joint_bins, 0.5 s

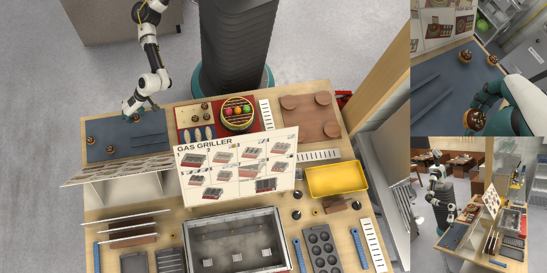R joints -5 57 83 20 -78 89, 336 -672 77, 0 0 -100, 3 -100 0, 28, tips 15 24 124, 24 67 125, 6 67 125, -10 42 56, -22 41 51. Torso joints 413. Base. Camera 1090 -641 1538, -35 13 -93, 41 91 -2

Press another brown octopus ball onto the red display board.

125 87 181 85 98 115 36 128 128 128 128 128 128 128 128 128 128 128 128 128 128 128 128 128 128 128
